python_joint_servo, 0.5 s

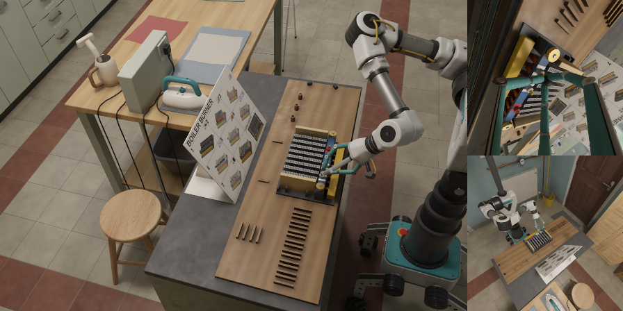R joints 114 -5 -102 129 70 -94 131, 432 178 108, 60 -1 -80, 79 7 60, 10, tips 0 -9 197, 12 6 198, -12 5 199. Torso joints 295. Base. Camera 321 1094 1202, 29 -60 -74, -93 -36 -7
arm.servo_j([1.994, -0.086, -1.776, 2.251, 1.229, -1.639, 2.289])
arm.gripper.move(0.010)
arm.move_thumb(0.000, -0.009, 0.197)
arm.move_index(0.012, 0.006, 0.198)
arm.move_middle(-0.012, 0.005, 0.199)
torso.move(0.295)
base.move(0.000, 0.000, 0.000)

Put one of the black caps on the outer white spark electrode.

arm.servo_j([1.978, -0.093, -1.802, 2.249, 1.204, -1.633, 2.301])
arm.gripper.move(0.000)
arm.move_thumb(0.000, -0.007, 0.197)
arm.move_index(-0.001, 0.003, 0.194)
arm.move_middle(0.002, 0.002, 0.194)
